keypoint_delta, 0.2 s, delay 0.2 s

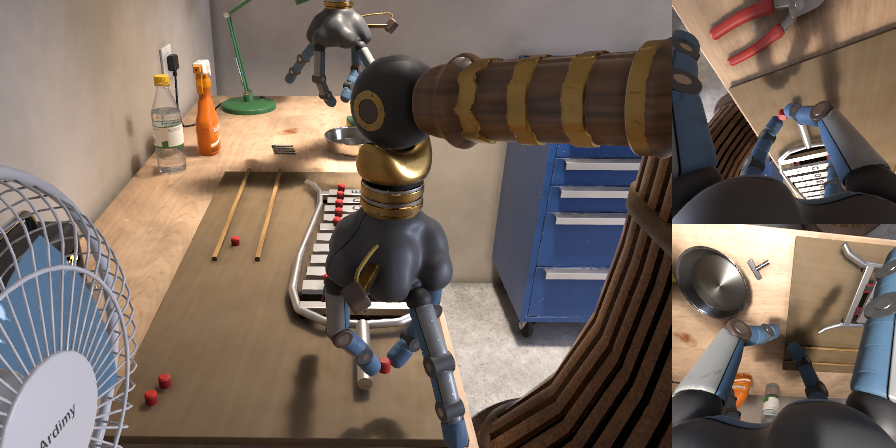R 6 320 1264, 0 100 0, -66 0 -75, 23, tips 0 -21 179, 143 0 160, 0 21 179, -145 0 158. L 53 420 524, 0 100 1, -90 0 -43, 10, tips 0 14 179, 132 0 168, 0 -16 179, -134 0 168. Base. Camera 499, 0 44 90, 100 0 0

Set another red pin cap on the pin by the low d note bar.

R499501500503499504498499497t500500500i504500496m500500500r500500500 L477480591509499505491499496t500497498i500500500m499507497r502500501 B500500500
